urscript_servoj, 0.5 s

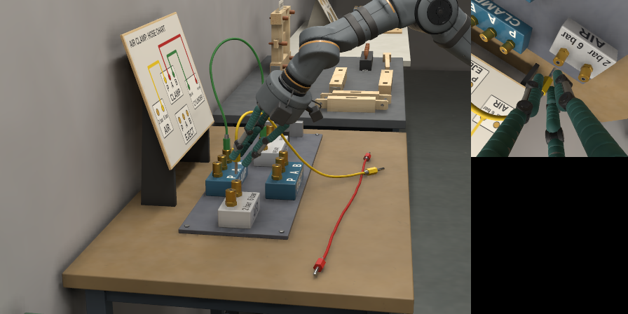R joints -67 43 42 73 -49 50 -37, 691 273 144, 56 -18 -81, -76 28 -59, 19. Torso joints 719. Base. Camera 393 1828 620, 19 -94 -29, -98 -19 -2
servoj([-1.1769, 0.7535, 0.7279, 1.2720, -0.8538, 0.8708, -0.6478])
rq_move(216)
set_torso([0.719])
set_base([0.000, 0.000, 0.0000])

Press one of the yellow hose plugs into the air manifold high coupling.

servoj([-1.1895, 0.7690, 0.7578, 1.2876, -0.8693, 0.8343, -0.6064])
rq_move(255)
set_base([0.000, 0.000, -0.0001])
